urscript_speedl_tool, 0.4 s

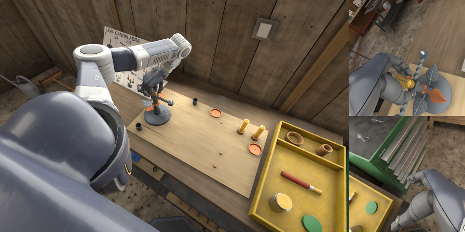R 474 485 -150, -2 72 69, 88 34 -33, 96, tips 15 -12 123, 21 106 124, 4 106 125, -13 107 122, -28 104 102. L -95 513 548, -1 100 0, 95 1 31, 34, tips 15 -22 124, 24 -71 125, 6 -71 125, -10 -40 66, -21 -39 59. Base. Head 41 51. Camera 690, 0 78 62, 100 0 0

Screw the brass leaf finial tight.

speedl(in_tool([0.000, -0.001, 0.000, 0.00, 0.00, 0.00]), a=5) # right
rq_move(0) # right
set_thumb([0.000, 0.000, 0.000]) # right
set_index([0.000, 0.000, 0.000]) # right
set_middle([0.000, 0.000, 0.000]) # right
set_ring([0.000, 0.000, 0.000]) # right
set_little([0.000, 0.000, 0.000]) # right
speedl(in_tool([0.000, 0.002, -0.002, -0.01, 0.00, -0.54]), a=5) # left
rq_move(164) # left
set_thumb([0.000, 0.000, 0.000]) # left
set_index([0.000, 0.000, 0.000]) # left
set_middle([0.000, 0.000, 0.000]) # left
set_ring([0.000, 0.000, 0.000]) # left
set_little([0.000, 0.000, 0.000]) # left
set_base([0.000, 0.000, 0.000])
set_head([0.00, 0.00])
